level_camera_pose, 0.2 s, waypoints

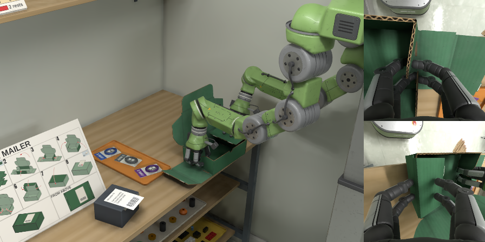R 238 1012 1791, -31 88 -35, -58 -47 -67, 42, tips 18 -29 146, 18 29 146, -18 29 147, -18 -29 147. L 82 1070 1619, -5 100 -6, -63 -7 -77, 0, tips 19 -17 130, 18 -33 147, -18 -22 147, -18 -7 133. Base. Camera 1091, 1 47 88, 100 -3 0
R560753698469588465442453433042t500500500i500500500m500500500r500500500 L521768655495600494437493423000t500500500i500500500m500500500r500500500 B500500500

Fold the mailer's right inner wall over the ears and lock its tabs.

R559753698469588465442453433042t500501500m500499500r500501500 L521770654494599492438490422000t500488485i500515500m500517495r500489491
